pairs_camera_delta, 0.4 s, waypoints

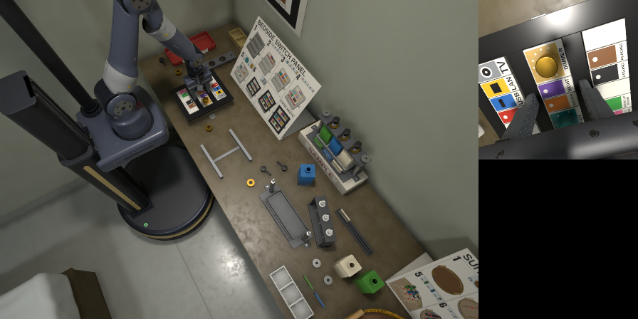R -167 -291 1294, 2 41 91, -86 48 -19, 58. Base. Camera 1122, -3 -41 -91

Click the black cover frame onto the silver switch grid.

position x=-1 y=-21 z=-46 rotation rx=+0.1 ry=-0.2 rz=+0.2 grip=+21 | base forward=+0 left=+0 turn_left=+0.0
